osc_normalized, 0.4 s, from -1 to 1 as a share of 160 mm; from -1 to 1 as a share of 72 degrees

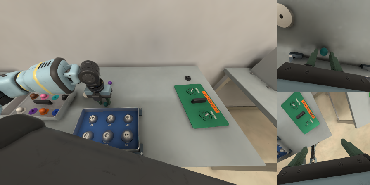R 410 -402 1150, 0 0 -100, 0 -100 0, 110. L 422 273 851, 0 0 -100, 24 -97 -1, 38. Base. Camera 194 19 1288, 61 15 -78, 25 -97 0

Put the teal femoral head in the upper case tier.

[0.000, 0.000, 0.000, 0.000, 0.000, 0.000, -1.00, 0.001, 0.000, -0.075, 0.000, 0.000, 0.000, 0.31, 0.000, 0.000, 0.000]
